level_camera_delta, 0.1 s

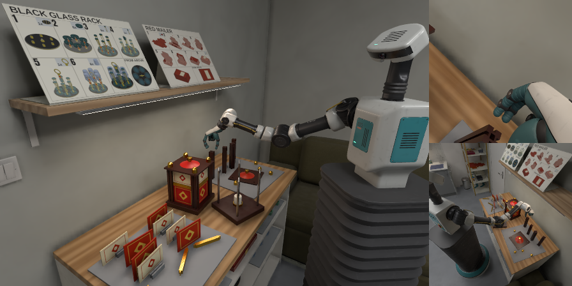R -15 499 1362, 0 100 0, -92 1 38, 42, tips 15 18 124, 24 76 126, 6 75 125, -10 40 66, -21 39 59. Base. Camera 724, 0 33 94, 100 0 0

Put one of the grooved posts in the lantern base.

R502509510500504501501t500499500i500500501m500500500r500500500l500500500 B500500500
